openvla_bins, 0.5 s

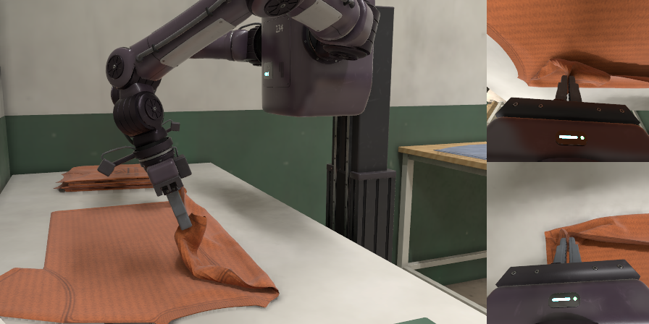R -189 68 1296, 46 83 31, 34 15 -93, 5. L -107 107 847, 34 91 23, -21 -16 96, 3. Base. Camera 341, 0 -99 -16

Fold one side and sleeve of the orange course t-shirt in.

121 141 128 136 131 110 15 111 158 125 130 141 111 0 128 128 128
